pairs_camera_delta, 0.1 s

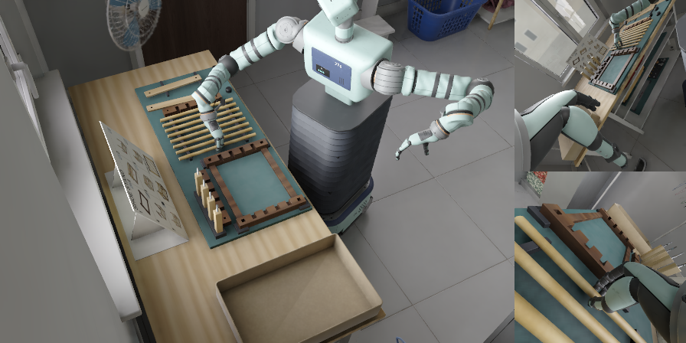R -154 -104 1986, -2 65 76, 42 69 -58, 10, tips 12 29 105, 18 52 107, 2 52 108. L 504 -57 1638, -2 64 76, 99 -9 10, 81, tips 13 10 103, 18 -89 104, 3 -90 105. Base. Camera 1489, 1 -64 -76

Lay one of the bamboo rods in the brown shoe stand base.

R: position x=+1 y=-5 z=-7 grip=-10 thumb thumb_x=+1 thumb_y=+11 thumb_z=-3 index index_x=+0 index_y=-3 index_z=-1 middle middle_x=+0 middle_y=-4 middle_z=-1 | L: position x=+0 y=+0 z=+0 | base forward=+0 left=+0 turn_left=+0.0
